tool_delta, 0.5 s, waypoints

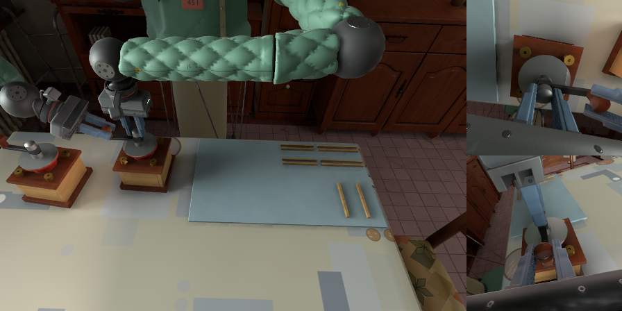R -321 536 550, 90 43 -5, -6 1 -100, 24. L -244 529 545, 1 100 0, -99 1 12, 23. Base. Camera 716, 2 75 66, 100 -3 0

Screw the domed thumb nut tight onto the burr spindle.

R500500500500500500495 L499501501499501623488 B500500500
